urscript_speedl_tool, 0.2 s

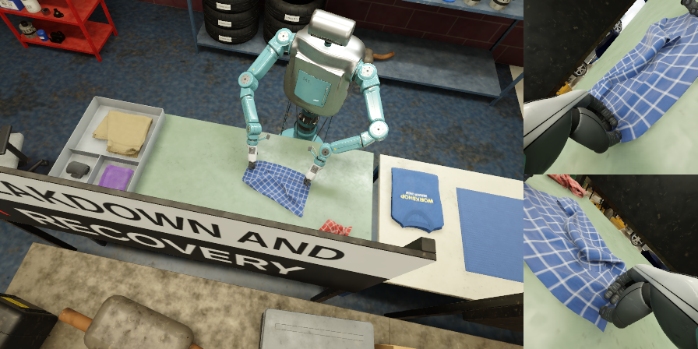R 25 1571 887, -1 100 -5, -13 -5 -99, 15, tips 16 35 123, 21 65 125, 4 65 125. L 342 1571 787, -2 100 -4, 50 5 87, 10, tips 16 -37 122, 21 -61 124, 4 -62 125. Base. Camera 1585, 4 89 46, 100 -5 0

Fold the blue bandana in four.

speedl(in_tool([0.002, 0.014, -0.002, 0.00, 0.00, 0.00]), a=5) # right
rq_move(255) # right
set_thumb([0.009, 0.087, -0.035]) # right
set_index([-0.002, -0.057, -0.022]) # right
set_middle([0.000, -0.037, -0.014]) # right
speedl(in_tool([0.001, -0.012, -0.005, 0.01, 0.01, 0.00]), a=5) # left
rq_move(216) # left
set_thumb([0.002, -0.026, -0.007]) # left
set_index([0.000, 0.004, -0.001]) # left
set_middle([0.000, 0.007, -0.003]) # left
set_base([0.000, 0.000, 0.00])
